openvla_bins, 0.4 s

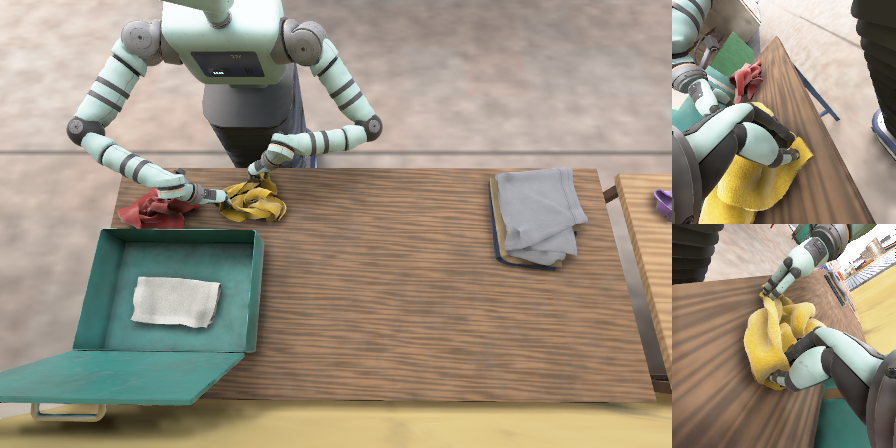R -373 -63 1204, 1 37 93, 100 -9 3, 0, tips 13 29 105, 18 42 105, 3 42 105. L -256 -161 1245, 1 32 95, 97 -24 7, 10, tips 12 -28 105, 18 -50 106, 4 -51 105. Base. Camera 1135, -1 -33 -94

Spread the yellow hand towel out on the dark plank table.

128 128 128 128 128 128 0 128 128 128 128 128 128 128 128 128 125 129 128 128 128 128 0 129 128 128 128 134 127 128 133 128 128 128 128
